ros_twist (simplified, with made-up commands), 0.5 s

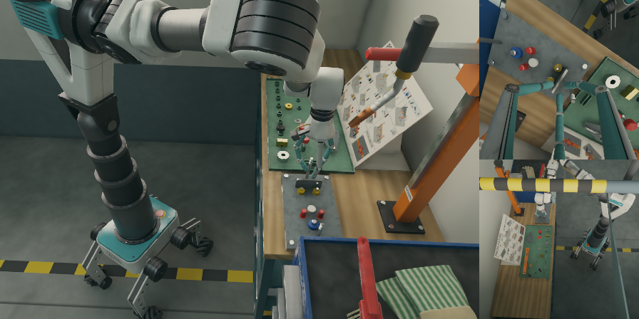R 246 -613 878, -1 -7 -100, 87 49 -5, 24, tips 0 -20 199, 14 10 199, -14 9 199. Base. Camera -412 -741 1583, 60 35 -72, 52 -86 2

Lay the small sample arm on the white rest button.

twist: {linear: {x: 0.158, y: 0.017, z: 0.058}, angular: {x: -0.04, y: -0.15, z: -0.98}}
gripper: {position: 0.066}
thumb: {thumb_x: 0.000, thumb_y: -0.028, thumb_z: 0.000}
index: {index_x: 0.025, index_y: 0.013, index_z: 0.000}
middle: {middle_x: -0.027, middle_y: 0.015, middle_z: 0.000}
cmd_vel: {linear: {x: 0.000, y: 0.000}, angular: {z: 0.000}}
